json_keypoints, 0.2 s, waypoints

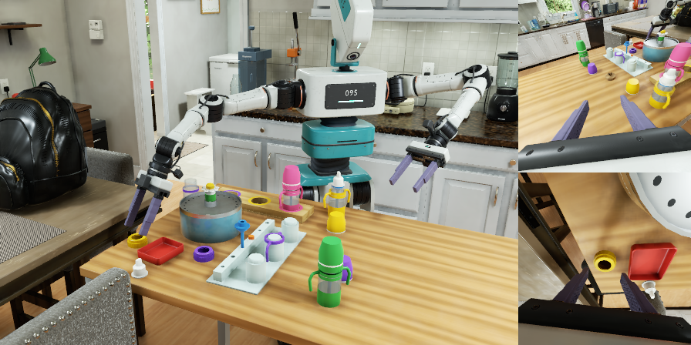R 462 -812 59, 25 -43 -87, 87 49 1, 76. L 544 28 156, 40 -75 -53, -88 -47 0, 75. Base. Camera 1866 -760 715, -92 22 -33, 23 97 0
{"right": {"points": [431.8, -760.4, 162.8, 420.4, -836.0, 58.6, 503.8, -788.8, 59.3]}, "left": {"points": [495.9, 117.3, 219.3, 501.8, 5.2, 155.7, 585.6, 49.9, 155.6]}, "base": [0.0, 0.0, 0.000]}

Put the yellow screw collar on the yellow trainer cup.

{"right": {"points": [428.8, -759.5, 148.5, 416.9, -835.8, 45.0, 500.3, -788.6, 44.9]}, "left": {"points": [495.8, 117.1, 219.5, 501.7, 4.9, 155.9, 585.6, 49.7, 155.8]}, "base": [0.1, 0.0, 0.000]}
